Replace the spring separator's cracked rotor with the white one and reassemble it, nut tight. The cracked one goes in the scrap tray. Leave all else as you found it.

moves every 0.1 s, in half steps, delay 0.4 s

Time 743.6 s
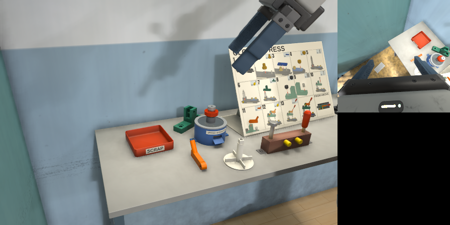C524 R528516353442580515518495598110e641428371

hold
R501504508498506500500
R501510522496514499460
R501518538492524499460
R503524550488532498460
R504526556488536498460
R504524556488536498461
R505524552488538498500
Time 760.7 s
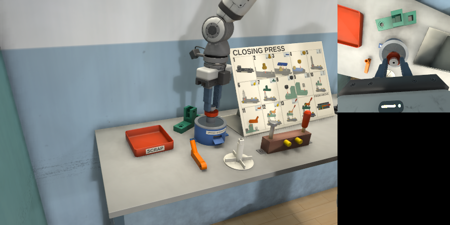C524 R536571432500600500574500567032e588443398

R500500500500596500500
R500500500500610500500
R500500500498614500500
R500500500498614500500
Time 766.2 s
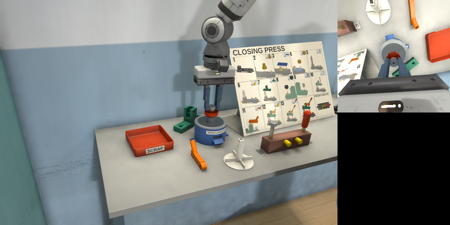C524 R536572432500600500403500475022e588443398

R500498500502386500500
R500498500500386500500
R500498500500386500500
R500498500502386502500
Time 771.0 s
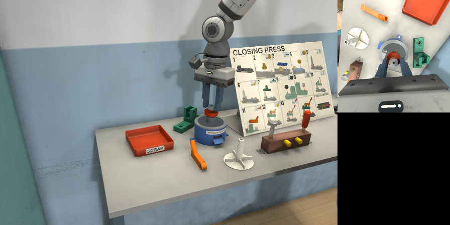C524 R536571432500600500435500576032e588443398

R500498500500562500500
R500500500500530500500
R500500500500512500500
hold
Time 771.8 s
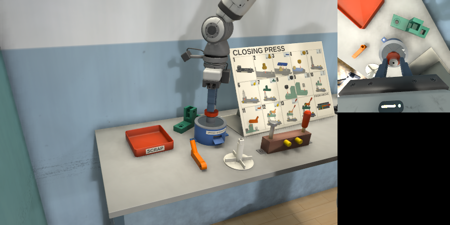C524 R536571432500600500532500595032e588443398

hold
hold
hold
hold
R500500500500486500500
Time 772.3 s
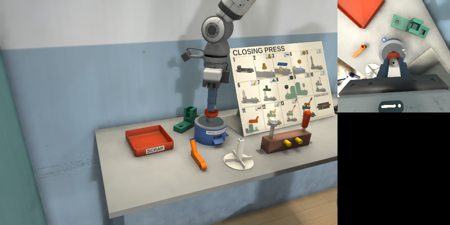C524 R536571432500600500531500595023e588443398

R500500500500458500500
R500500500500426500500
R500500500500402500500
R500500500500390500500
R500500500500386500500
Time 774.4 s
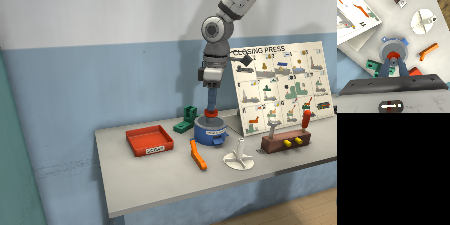C524 R536571432500600500482500402022e588443398

R500498500502384500500
R500498500502386500500
R500498500500386502500
R500498500500386502500
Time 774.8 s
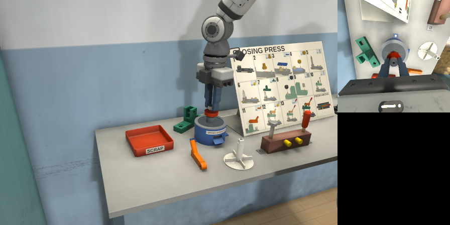C524 R536571432500600500560500420022e588443398

R500498500502386502500
R500498500502384502500
R500498500500404502500
R500498500500438500500
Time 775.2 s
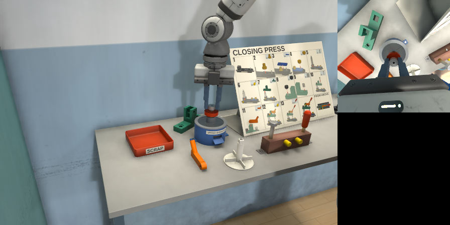C524 R536571432500600500600500491022e588443398

R500496500500468500500
R500490500
R500488500
hold
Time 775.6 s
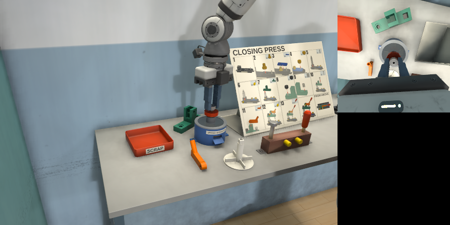C524 R536571432500600500580500560022e588443398

hold
R500492500
R500498500500500502510
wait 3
R502502500500504500500
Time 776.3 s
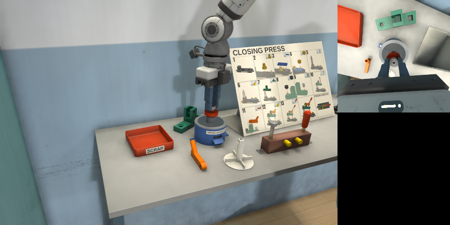C524 R536571432500600500574500567022e588443398

R502502500500528500500
R502500500500558500500
R502500500500582500500
R500500500498596500500
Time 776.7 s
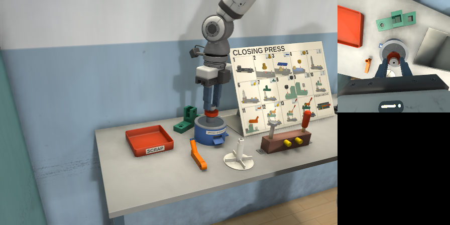C524 R536571432500600500574500567032e588443398

R500500498498602500500
R500500500500604500500
R500500500500604500500
R500500500500604500500
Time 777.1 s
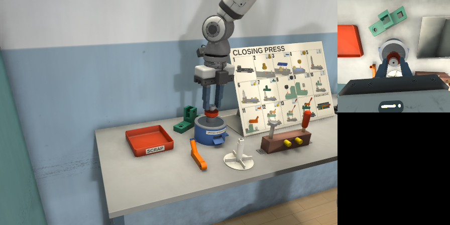C524 R536571432500600500593500536032e588443398

R500500500498604500500
R500500500498604500500
R500500500500604500500
R502500500500602500500
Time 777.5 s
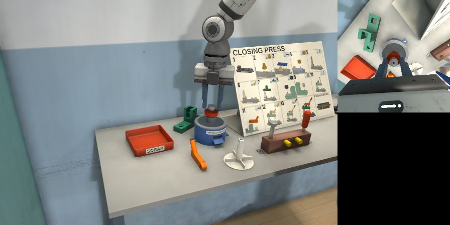C524 R536571432500600500593500463032e588443398

R502500498500602500500
R500498500498598500500
R498498500498574500500
R500500500500544500500
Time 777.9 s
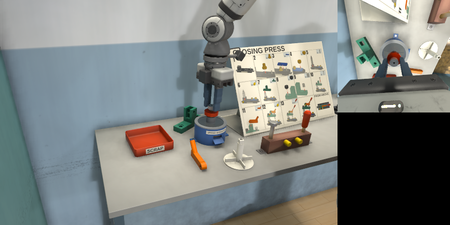C524 R536571432500600500542500409032e588443398

R502500500500520500500
hold
hold
hold
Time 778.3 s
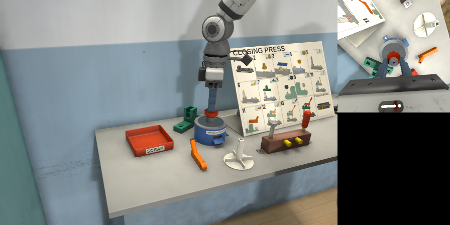C524 R536571432500600500477500403032e588443398

R500500500500498500468
hold
R500500500500500500500
hold
hold
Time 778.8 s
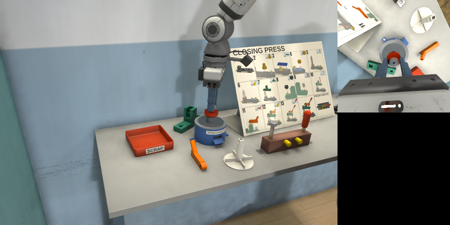C524 R537571432500600500469500405032e588443398

hold
R500500500500496500500
R500500500500472500500
R500500500502442500500
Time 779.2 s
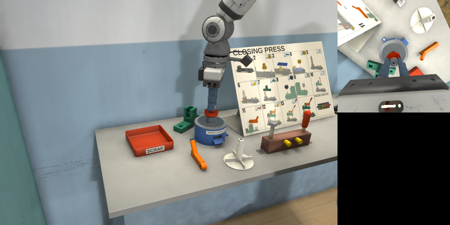C524 R537571432500600500469500405022e588443398

R500500500502418500500
R500500500500404500500
R500500500502398500500
R500500500502396500500
R500500500502396500500
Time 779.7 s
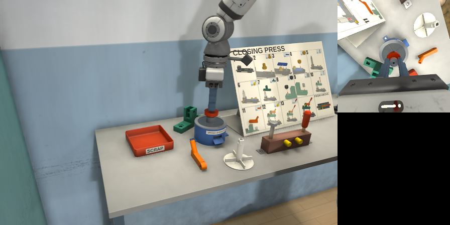C524 R537571432500600500489500401022e588443398

R500498500502396500500
R500498500502396500500
R500498500502396500500
R500500500502396500500
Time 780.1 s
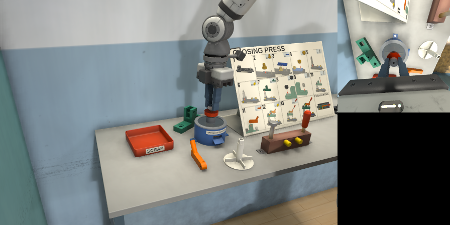C524 R536571432500600500557500418022e588443398

R500500500500396500500
R500500500500396500500
R500498500500402500500
R500498500500428500500
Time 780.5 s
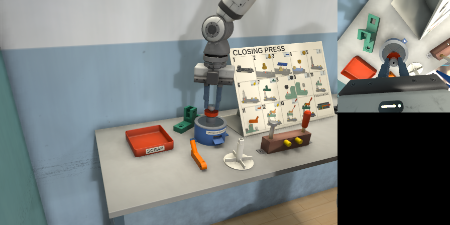C524 R536571432500600500598500480022e588443398

R500498500500458500500
R500494500500482500500
R500490500500494500500
hold
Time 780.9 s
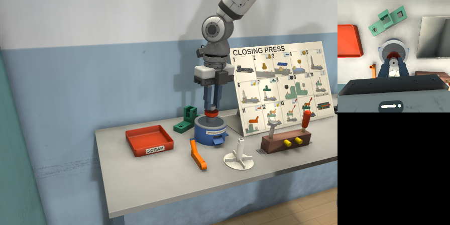C524 R536571432500600500586500551022e588443398

hold
hold
R500484500
R497472496
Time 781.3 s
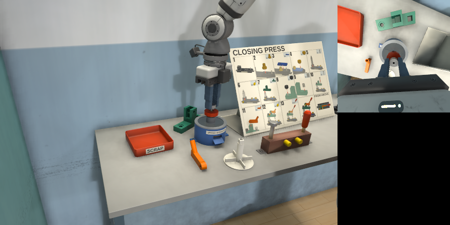C524 R536570432500600500574500567022e589442397

R482474484500502500500
R459486470500504500500
R439506454500506500500
R427522444500508500500
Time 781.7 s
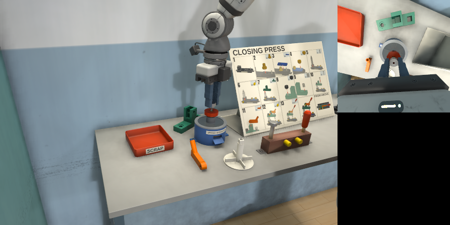C524 R536568432500600500574500567022e590442397

R419532441498510500500
R416536439498510502500
R416538439500510502500
R416538437500508502500
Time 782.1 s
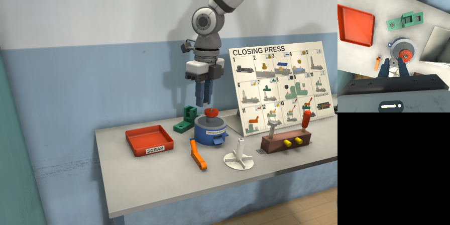C524 R527566424500600501577499564022e587442394

R416538437498508502500
R418538439498510502500
R418540439500510500500
R421542441500508500500
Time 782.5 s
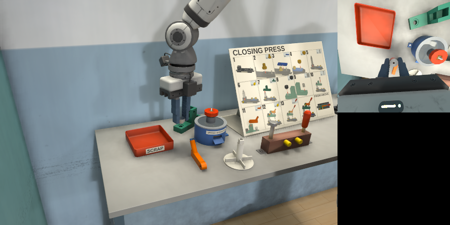C524 R509574412501600501581499559022e574449390

R430542447500508502500
R443542458498506502500
R464538473498504502500
R480530485
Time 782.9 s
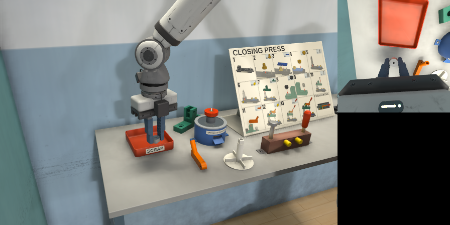C524 R492582399501600500585499553022e561460385

R493516495
hold
hold
hold
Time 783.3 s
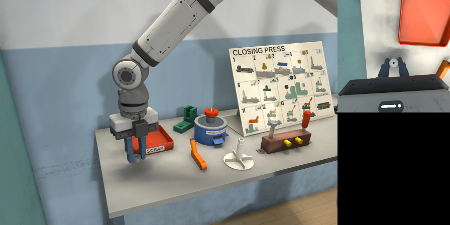C524 R481591392500600500587500550022e551470381

R500504500
R500510500
R500514500
R500512500
R500508500
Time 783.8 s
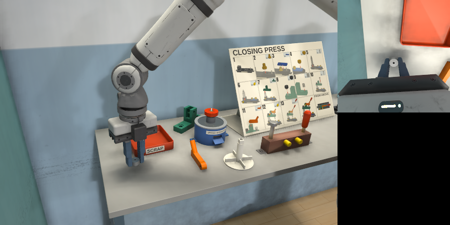C524 R481592391500600500587500550022e550472381

R500506500
hold
hold
hold
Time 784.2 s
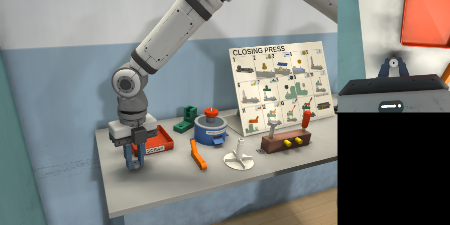C524 R481595391500600500587500550022e549474381

R500500500500500500515
hold
hold
hold
hold
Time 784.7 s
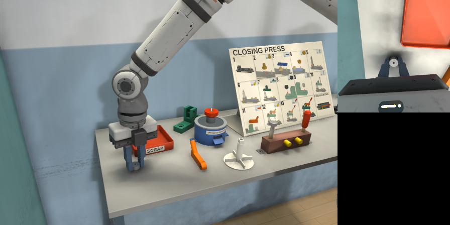C524 R481596391500600500587500550022e549474381

hold
hold
hold
R500482500
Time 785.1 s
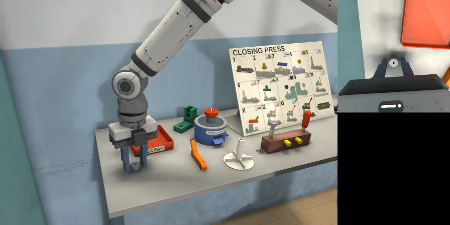C524 R481596391500600500587500550037e549474381

R504466501502502500522
R516452512506504501500
R534448525515508504500
R555446545523512507500
R571450554530516510500
R578456562532518510500
R578460562534518509500
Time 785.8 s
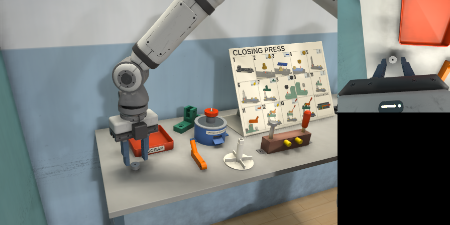C524 R482590392499600502587500549044e552470381

R578462564536518509500
R580462561536518509500
R580460561534518509500
R580460561534518509500
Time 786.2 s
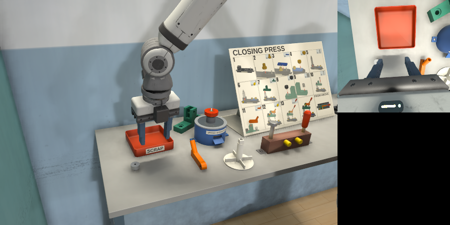C524 R495580403494598521592497539059e563456380

R582462563536520509500
R582464563536520509500
R577468560534518509500
R568478553529516508500
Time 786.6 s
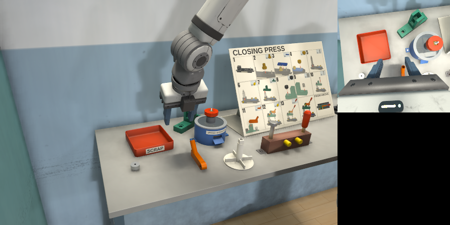C524 R512571415492589545597496526059e574447379

R550496537521512505500
R530508524515508504500
R514510510
R505504503
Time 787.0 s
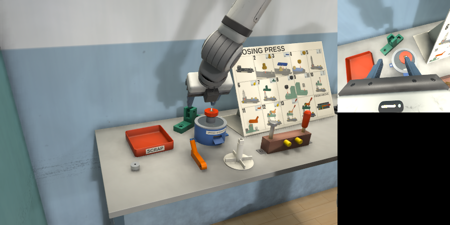C524 R529564428493575566599498512059e582442379

hold
hold
R500510500
R500520500
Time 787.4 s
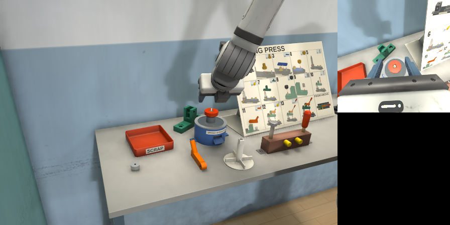C524 R536564433495567574600501506059e581442380

R500530502
R500534502
R500530500
R500524500500498500476
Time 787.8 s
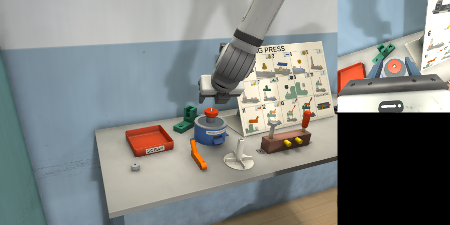C524 R536566433495567574600500506059e581443380

R500512500
R500506500
hold
hold
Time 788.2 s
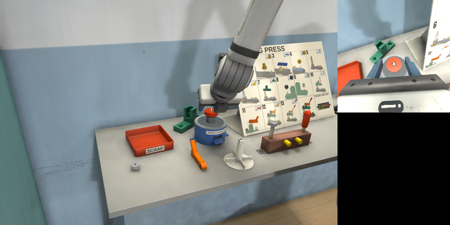C524 R536572434495567574600500506059e575447382

hold
hold
hold
R500486500
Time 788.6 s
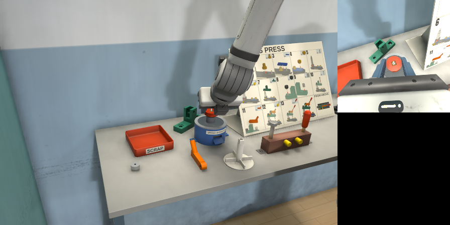C524 R536573434495567574600500507041e574448382

R500470500
R497458496
R490458489500496500500
R471472470500488500500
R453490452500480500500
R436506436500474500500
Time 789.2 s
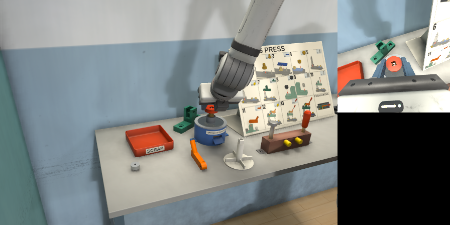C524 R536569434495567574600500507041e576446382

R429516427500470500500
R426522422500468500500
R426524422500468500500
R426526422500468500500
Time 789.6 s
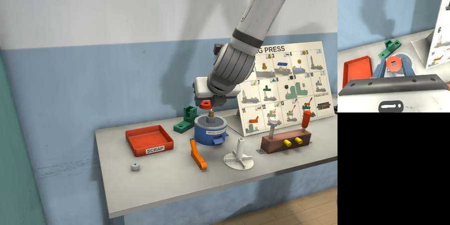C524 R529565426487567573599500517041e580443377

R426526422500466500500
R426526422498466500500
R428524421498468500500
R428524421498468500500
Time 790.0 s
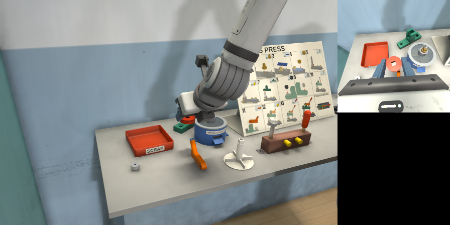C524 R513569410472567569592499538041e573447370

R428526421500466500500
R430532423500468502500
R433540427500470502500
R445548441498476500500
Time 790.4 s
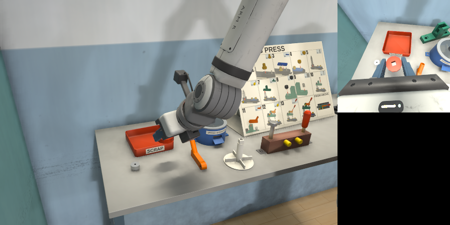C524 R498575394457567560581499559041e567452363

R462552459498482500500
R478546477
R490534489500496500500
R497516496
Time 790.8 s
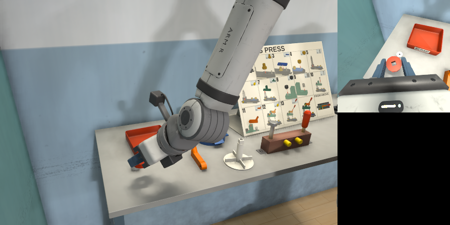C524 R483582378444567550566499575041e560460357

hold
hold
R500500502
R500502502
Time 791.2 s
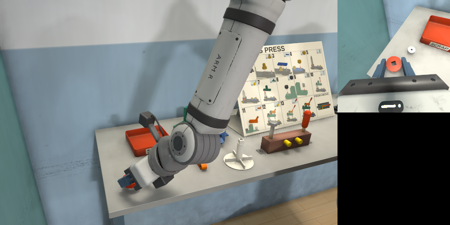C524 R479591374441567546561500579041e554468354

R500510500
R500516500
R500516500
R500510500
hold
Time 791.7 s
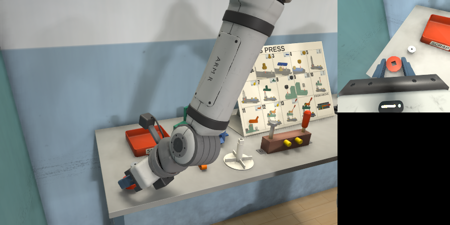C524 R479592374441567546561500579041e553468354

hold
hold
R500500500500500500518
hold
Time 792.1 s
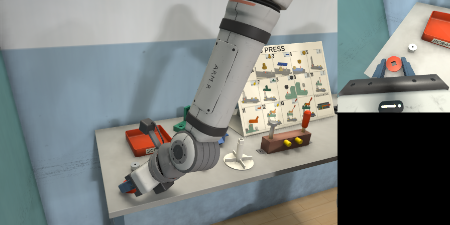C524 R479594374441567546561500579041e552470354

hold
hold
hold
hold
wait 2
